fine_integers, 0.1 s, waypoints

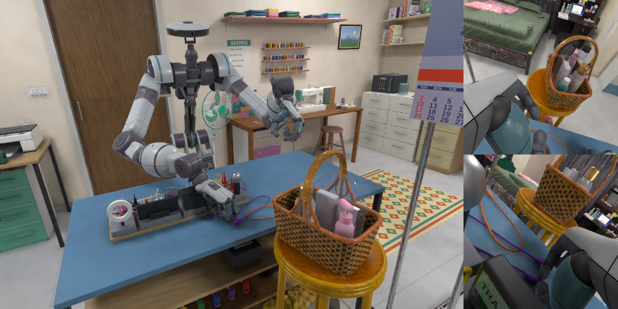R 884 -183 5, 16 8 -98, 89 41 18, 0, tips 24 43 133, 28 69 136, 9 55 81. L 856 73 270, 12 -66 -75, -89 -41 22, 9, tips 24 -37 133, 26 -79 135, 9 -54 93. Base. Camera 1636 -511 576, -84 40 -35, 45 89 -4
88379,-18315,548,16382,25602,2400,0,2415,4340,13335,2762,6903,13568,897,5529,8096,85635,7258,27041,21701,-12745,6256,915,2426,-3726,13285,2599,-7920,13548,882,-5442,9322,0,0,0

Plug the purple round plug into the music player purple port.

88332,-15927,5387,16374,25592,2409,0,2513,5045,13127,2862,6203,13168,898,5530,7876,85758,6213,26189,21764,-12648,6288,967,2412,-3744,13304,2584,-7924,13547,881,-5484,9291,28,-9,2
